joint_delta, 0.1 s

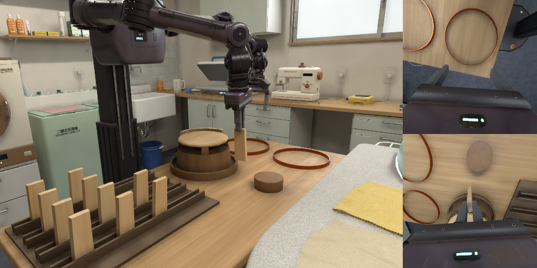R joints 84 8 -103 51 -72 9 -51, 594 -50 180, -1 10 -99, 10 -99 -10, 11. L joints 101 68 -126 96 -58 12 -150, 450 358 171, 0 -21 -98, -100 -4 0, 100. Torso joints 866. Base. Camera 1020 -853 401, -57 78 -26, 81 58 -3

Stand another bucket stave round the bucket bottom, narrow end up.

R479434538477494446669489 L501500500502499499501500 B500500500
